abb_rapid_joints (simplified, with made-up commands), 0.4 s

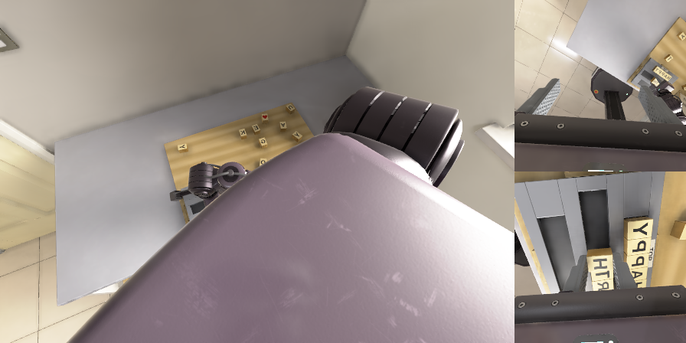R joints -15 13 -19 109 -19 -86 -22, 364 -147 54, 11 -6 -99, 88 -46 13, 33. L joints 144 14 -140 74 -81 57 130, 545 192 542, 0 0 -100, 0 -100 0, 110. Torso joints 869. Base. Head -50 64. Camera 95 -48 759, 28 -34 -90, -77 -64 0
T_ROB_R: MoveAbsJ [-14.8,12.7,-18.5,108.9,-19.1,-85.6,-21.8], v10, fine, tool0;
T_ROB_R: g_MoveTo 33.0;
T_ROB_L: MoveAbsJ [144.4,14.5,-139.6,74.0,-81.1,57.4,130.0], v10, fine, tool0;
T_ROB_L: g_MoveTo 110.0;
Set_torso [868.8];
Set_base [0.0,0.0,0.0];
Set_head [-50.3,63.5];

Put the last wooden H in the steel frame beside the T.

T_ROB_R: MoveAbsJ [-14.7,7.5,-13.7,106.0,-21.4,-87.0,-25.8], v60, fine, tool0;
T_ROB_R: g_MoveTo 20.0;
Set_base [0.0,0.1,0.0];
Set_head [-50.1,63.5];
